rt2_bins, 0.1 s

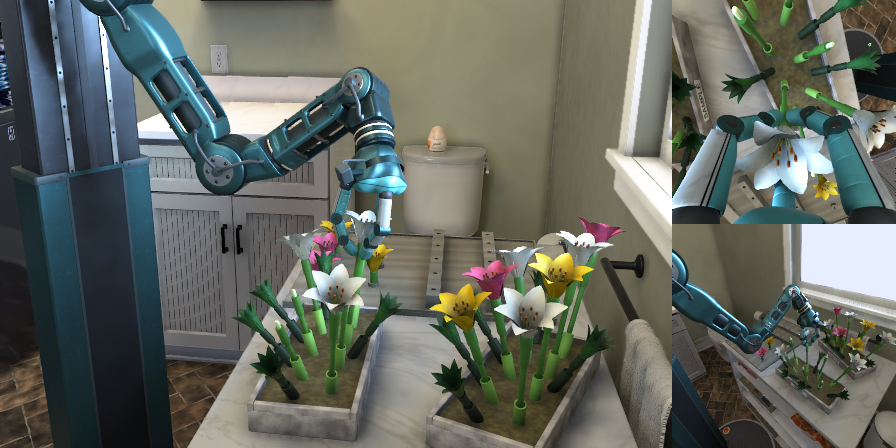R 490 145 195, -3 -20 -98, -95 30 -3, 7, tips 0 -11 151, 10 6 151, -11 7 152. Base. Camera 1206 -621 585, -67 67 -32, 71 71 0

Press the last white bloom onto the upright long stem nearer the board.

0 128 128 128 128 128 128 195 128 132 123 123 126 122 132 126 121 128 128 128
